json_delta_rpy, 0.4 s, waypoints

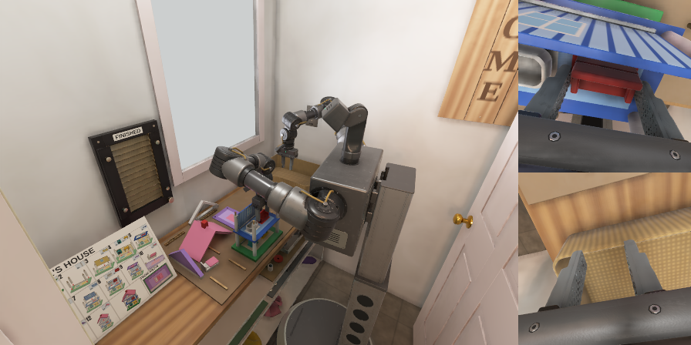R 450 -370 242, 0 0 -100, 99 -11 0, 41. L 410 -5 150, 0 -1 -100, -11 -99 1, 67. Base. Camera -79 851 924, 45 -76 -48, -86 -50 -1

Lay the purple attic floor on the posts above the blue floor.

{"right": {"position": {"x": 4.2, "y": 4.8, "z": -4.0}, "rotation": {"roll": -0.3, "pitch": -0.2, "yaw": 0.0}}, "left": {"position": {"x": 0.0, "y": 0.0, "z": 8.0}, "rotation": {"roll": 0.0, "pitch": -0.1, "yaw": 0.0}, "grip": 0.68}}
